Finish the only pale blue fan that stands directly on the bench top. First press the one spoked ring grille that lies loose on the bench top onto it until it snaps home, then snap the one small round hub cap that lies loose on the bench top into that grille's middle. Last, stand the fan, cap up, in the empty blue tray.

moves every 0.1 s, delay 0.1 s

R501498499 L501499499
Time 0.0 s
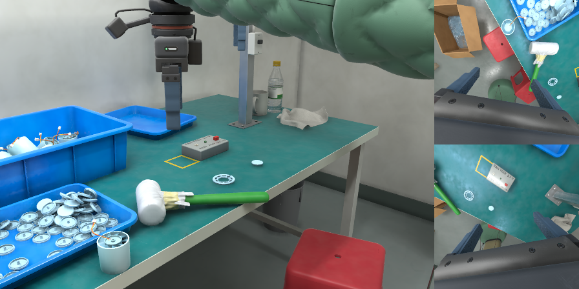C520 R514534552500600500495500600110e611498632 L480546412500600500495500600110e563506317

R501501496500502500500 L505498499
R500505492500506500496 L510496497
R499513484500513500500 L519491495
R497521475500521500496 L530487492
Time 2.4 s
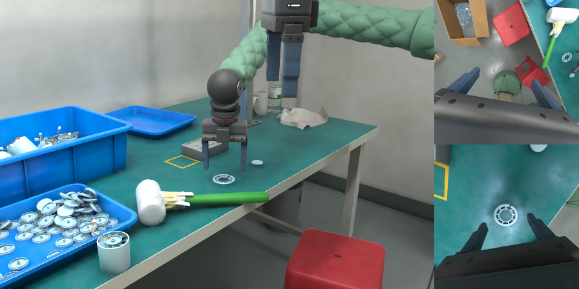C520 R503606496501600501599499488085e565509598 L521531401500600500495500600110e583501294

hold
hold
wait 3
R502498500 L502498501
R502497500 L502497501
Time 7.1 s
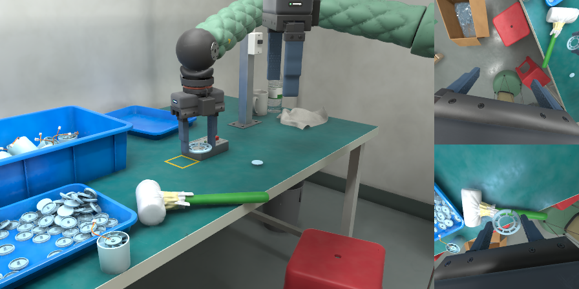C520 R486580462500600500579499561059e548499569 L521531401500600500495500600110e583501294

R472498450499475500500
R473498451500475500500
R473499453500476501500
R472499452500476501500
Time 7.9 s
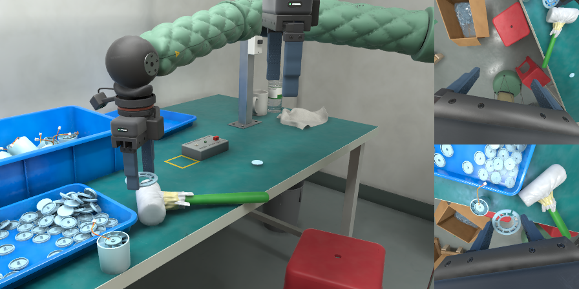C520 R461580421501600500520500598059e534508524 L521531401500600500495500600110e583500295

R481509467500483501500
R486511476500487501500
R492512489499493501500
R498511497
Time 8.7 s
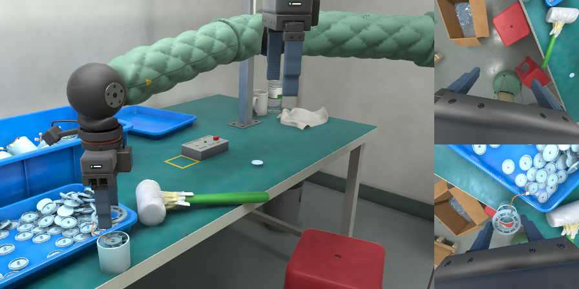C520 R451589405500600500492500600059e534516502 L521531402500600500495500600110e582500295

hold
hold
hold
hold
hold
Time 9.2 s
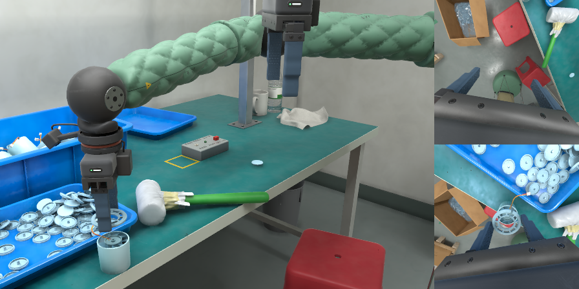C520 R451590405500600500493500600059e534517501 L521531401500600500495500600110e582500295

R502498502
R502498503
hold
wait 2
R501504501
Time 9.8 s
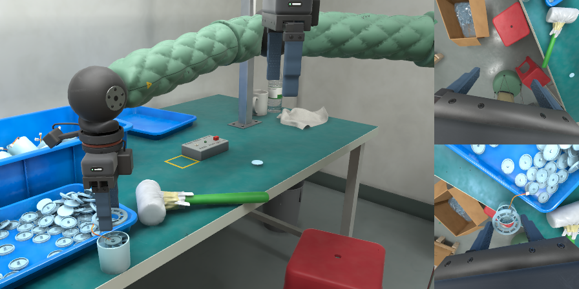C520 R451590406500600500493500600059e533517502 L521531401500600500495500600110e582500295

R502511501
R502515501500499500500
R502514502
R502511502
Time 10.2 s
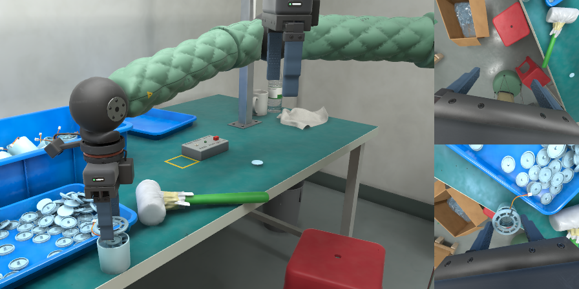C520 R451595406500600500492500600059e533519502 L521531401500600500495500600110e582501295

R502507501
R502504501
R501503501
R501503501
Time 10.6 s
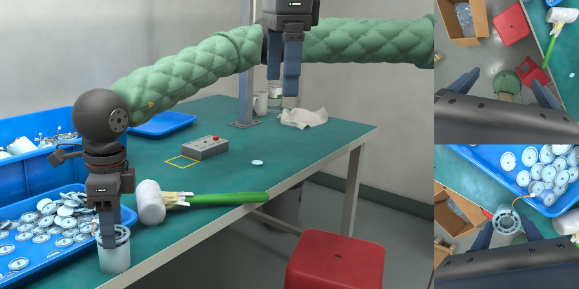C520 R452599406500600500492500600059e533521502 L521531401500600500495500600110e582500295

R501504501
R501505501
R502508500
R502511500
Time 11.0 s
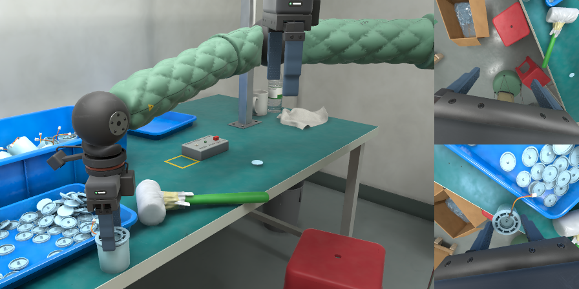C520 R451600406500600500492500600059e533522502 L521531401500600500495500600110e582500295

R502514500
R502514500
hold
R503504501
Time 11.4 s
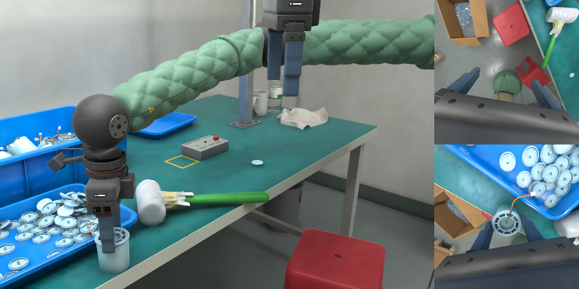C520 R451601406500600500493500600058e533523501 L521531401500600500495500600110e582501295

R503498500
R503493500
R503488500
R502488502 Le499500500
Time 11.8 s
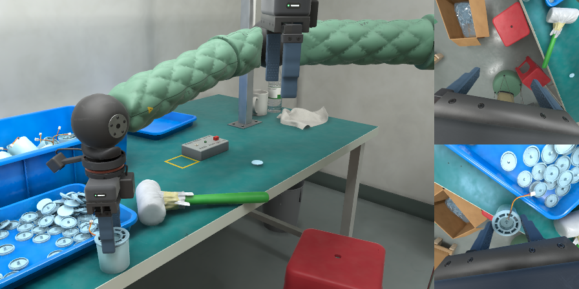C520 R451600406500600500492500600058e533523501 L520531401500600500495500600110e582501295

R502493502
hold
hold
R500498501
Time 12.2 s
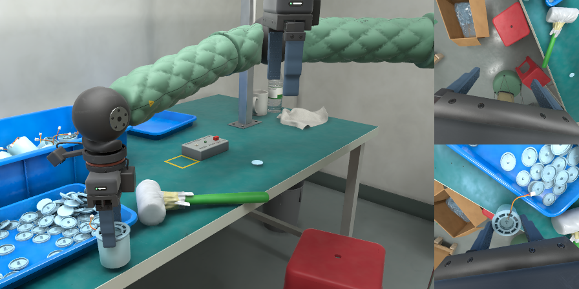C520 R452598406500600500492500600058e533521502 L521531401500600500495500600110e583500295

L501499501
hold
hold
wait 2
R501504501
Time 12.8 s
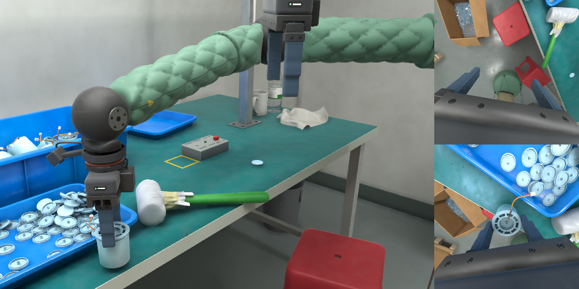C520 R451598406500600500492500600058e533521502 L521531401500600500495500600110e583500295

R502508501
R502506501
R501502501499500500517
hold
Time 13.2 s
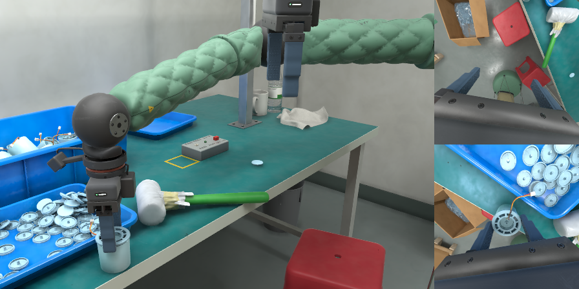C520 R451601406500600500492500600058e533523502 L521531401500600500495500600110e583500295

hold
hold
R501497501
R502490501
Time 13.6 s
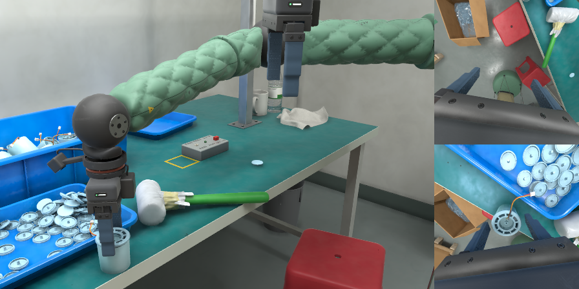C520 R451601406500600499492501600075e533523502 L521531401500600500495500600110e583500295

R502480501
R501463501
R501447502
R502433504
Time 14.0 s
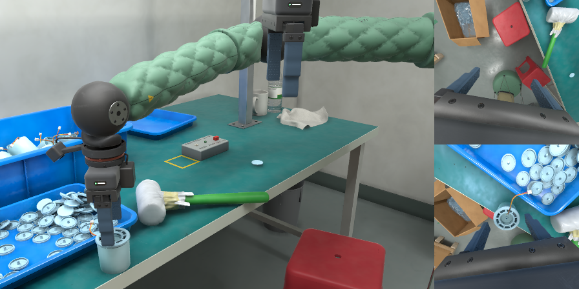C520 R451594406500600499492501600075e533519503 L521531401500600500495500600110e583500295

R505429507e503468496
R511429516
R518435528500500500497
R525447542
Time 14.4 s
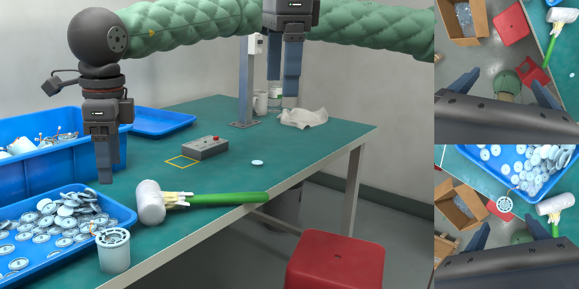C520 R453565409500600499492501600075e535503508 L521531401500600500495500600110e583500295

R531461551500501499494
R536476559
R539487563e512492566
R540496564
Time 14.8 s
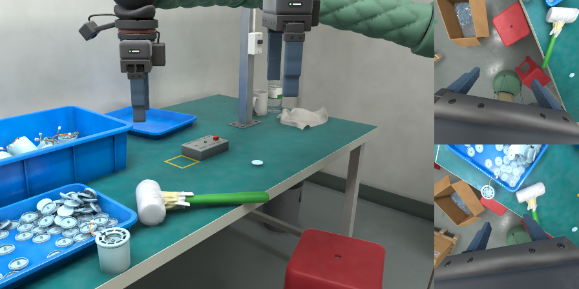C520 R466548428500600499493501600069e539492534 L521531401500600500495500600110e583500295

R540498563500500500496
R540500565
R540500564501501499500e524504561
R540501565e527504559
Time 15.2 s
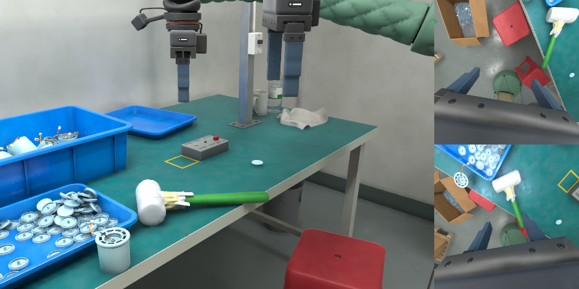C520 R483547454499600499492501600065e548490564 L521531401500600500495500600110e583500294

R540500564500501499496e530507558
R540500564e534510558
R540500565e538510557
R540502563e539512552
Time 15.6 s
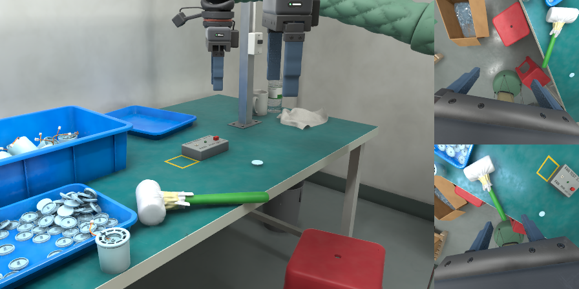C520 R500547480499600499494501600061e564490591 L521531402500600500495500600110e583500294

R539504562500501499496e542515551
R537511559e542519547
R533519553e538522539
R529530545501500499500e533524533
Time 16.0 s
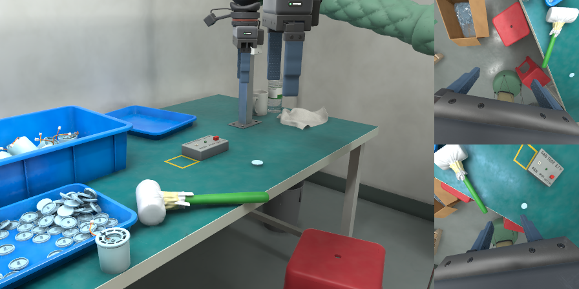C520 R516549505499600499495501600057e583495613 L521531402500600500495500600110e583500294

R523537535e525525524
R517542526e518522517
R511543516e509519509
R507542509e503517505
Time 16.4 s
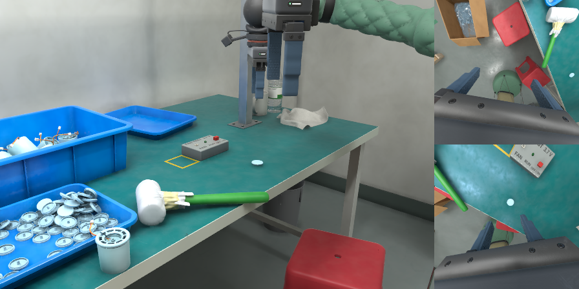C520 R526564521500600499495501600057e597505626 L521531402500600500495500600110e583500295

R505542505e497517500
R503540502e494515498
R502539501e492513496
R501539500
